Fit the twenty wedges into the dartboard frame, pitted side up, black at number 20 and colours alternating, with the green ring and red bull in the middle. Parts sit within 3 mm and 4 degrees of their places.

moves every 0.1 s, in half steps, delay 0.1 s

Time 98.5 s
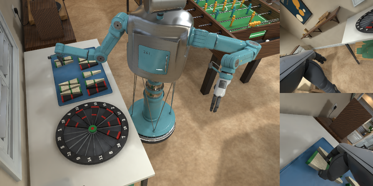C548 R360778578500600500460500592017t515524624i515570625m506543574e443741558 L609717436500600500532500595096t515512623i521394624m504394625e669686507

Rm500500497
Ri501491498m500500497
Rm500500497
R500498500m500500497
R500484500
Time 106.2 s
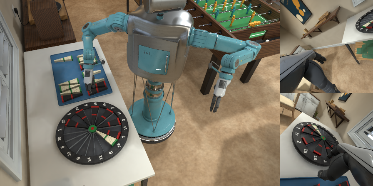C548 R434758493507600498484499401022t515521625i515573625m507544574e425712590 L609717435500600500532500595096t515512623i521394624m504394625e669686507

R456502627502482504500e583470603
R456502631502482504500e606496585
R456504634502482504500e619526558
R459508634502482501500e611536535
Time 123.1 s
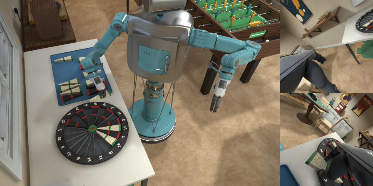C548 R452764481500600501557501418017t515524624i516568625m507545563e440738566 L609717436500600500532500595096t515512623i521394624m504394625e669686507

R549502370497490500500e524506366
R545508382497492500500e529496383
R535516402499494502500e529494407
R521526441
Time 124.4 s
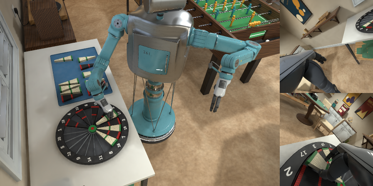C548 R465770447500600500563500422017t515524624i516568625m507545563e447739532 L609717436500600500532500595096t515512623i521394624m504394625e669686507

R498512496511502488500
R498516496508502489500
R497516498505500494500
R497514498
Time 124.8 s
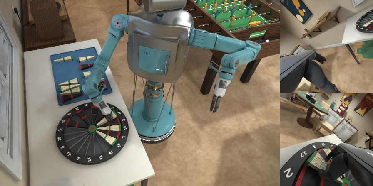C548 R464772446509599507562500422017t515524624i516568625m507545563e447738529 L609717436500600500532500595096t515512623i521394624m504394625e669686507

hold
hold
hold
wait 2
R500502500t501504499i500496499
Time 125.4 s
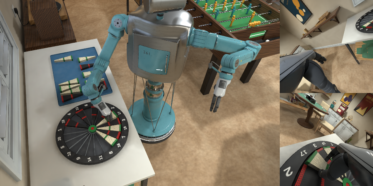C548 R464774446509599508562501422017t515524624i516568625m507545563e447738529 L609717436500600500532500595096t515512623i521394624m504394625e669686507

Rt500499500i500499500
Ri500501500
Rt500499500i500502500
Rt500499500i500503500
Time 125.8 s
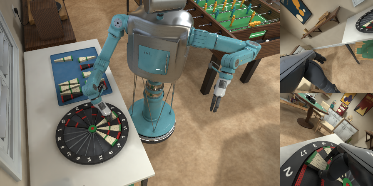C548 R464774446509599507562500422020t515522624i516569625m507545563e447738529 L609717436500600500532500595096t515512623i521394624m504394625e669686507

R500500500i500502500
R500488500
R496474502
R479462522499502502500i500501500m500499504
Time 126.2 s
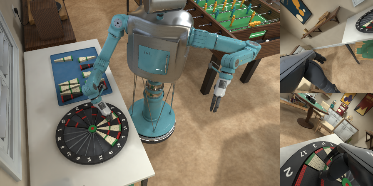C548 R464772446509599508562501422021t515522624i516571625m507545563e447738529 L609717436500600500532500595096t515512623i521394624m504394625e669686507

R456460547499506502500m500498507
R432472572499508502500m500498507
R418490588499508502500m499500506
R412498596499510502500m499500505e466496599
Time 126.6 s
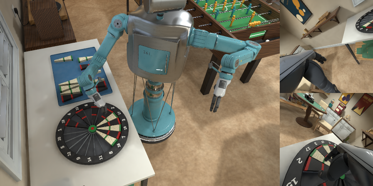C548 R453765457507600506559501419021t515522624i516572625m507543570e441737537 L609717436500600500532500595096t515512623i521394624m504394625e669686507

R409500597498510503500e474490600
R410500595498510503500m500500502e476484597
R410502595498510503500e481478593
R409502597500510503500e488476588
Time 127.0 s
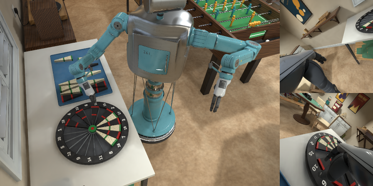C548 R435765478506600503553500415021t515522624i516572625m506543574e435735558 L609717436500600500532500595096t515512623i521394624m504394625e669686507

R409500597500510503500e493476580
R410500595499510504500e498478570
R410502595499510504500
R409502597500510503500
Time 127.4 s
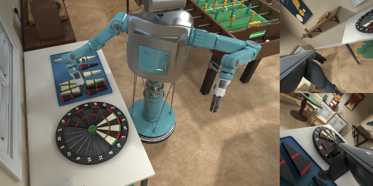C548 R416765498504600501546499411021t515522624i516572625m506543574e434731576 L609717436500600500532500595096t515512623i521394624m504394625e669686507

R409502597500510503500
R413502595499510504500
R419506587499510504500
R435522569500508503500
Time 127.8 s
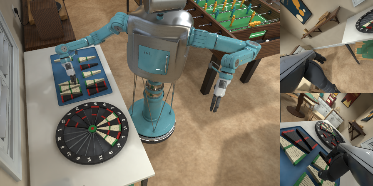C548 R397765518501600500540499408021t515522624i516572625m506543574e434726586 L609717436500600500532500595096t515512623i521394624m504394625e669686507

R454536548
R477538525502502501500
R491532508
R500520500
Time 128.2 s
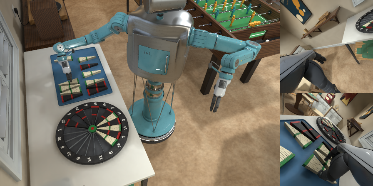C548 R389772527501600500537499407021t515522624i516572625m506543574e434725588 L609717436500600500532500595096t515512623i521394624m504394625e669686507

hold
hold
R500500500
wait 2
R500518500
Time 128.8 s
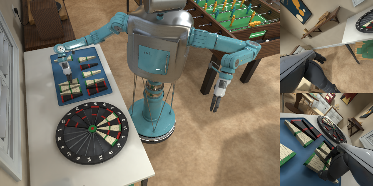C548 R389774527500600500537500407021t515522624i516572625m506543574e434725588 L609717436500600500532500595096t515512623i521394624m504394625e669686507

R500534500
R500526500
R500510500
hold
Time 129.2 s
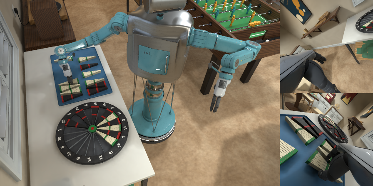C548 R389778527500600500537500407021t515522624i516572625m506543574e435726587 L609717436500600500532500595096t515512623i521394624m504394625e669686507

hold
Rt500502500i499498500
R500502500t500505500i499496500
hold
Rt500501500i500495500
Rt501502500i501497500
Rt501506499i501493499m500500497
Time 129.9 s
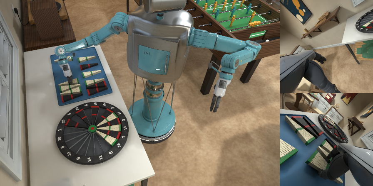C548 R389779527500600500537500407018t515524624i515570626m506543574e435726586 L609717436500600500532500595096t515512623i521394624m504394625e669686507

R500500500t501509498i501492498
Rm500500497
Rt501510498i501491498m500500497
R500498500m500500497
R500484500m500500497
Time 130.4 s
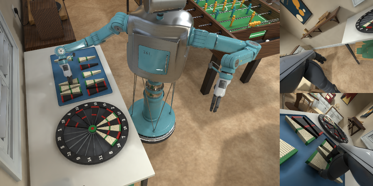C548 R389779527500600500537500407016t515525624i515569625m506544570e435726586 L609717436500600500532500595096t515512623i521394624m504394625e669686507

R502464497
R513440485500494500500m500500497
R531426465500486500500
R556444434500476500500m500500497
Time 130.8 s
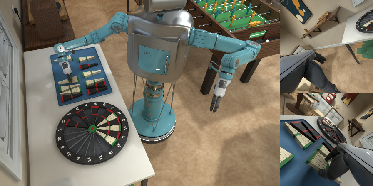C548 R391769525500600500539500408016t515525624i515569625m506544566e434725588 L609717436500600500532500595096t515512623i521394624m504394625e669686507

R580474408500466500500
R593494394500460500500
R595498391498458499500m500501499
R596500390498456499500e480514416
